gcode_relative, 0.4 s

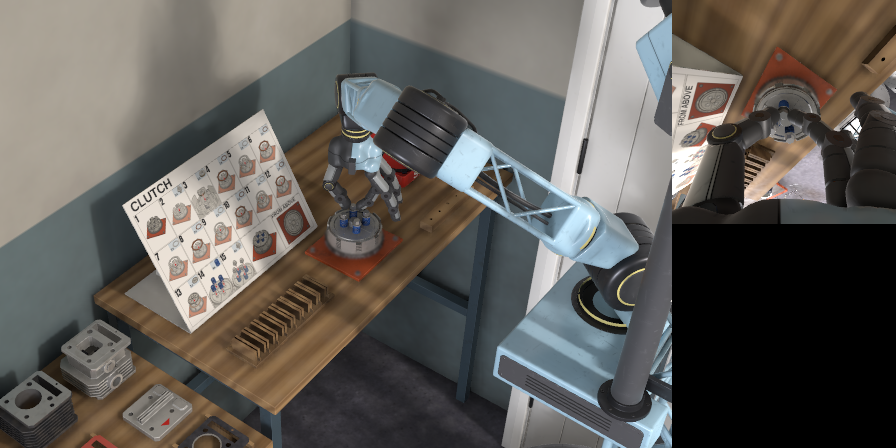R 668 14 115, 0 0 -100, -85 -52 0, 9, tips 0 -18 177, 30 95 176, 0 15 179, -30 95 176. Base. Camera -359 1367 1486, 47 -60 -65, -78 -63 1

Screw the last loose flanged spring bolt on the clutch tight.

G91 G1 X0.4 Y0.0 Z1.3 A-0.1 B0.0 C33.5 S15.0
M100 (thumb) 0.0 -4.2 0.3
M100 (middle) 0.0 2.1 0.3
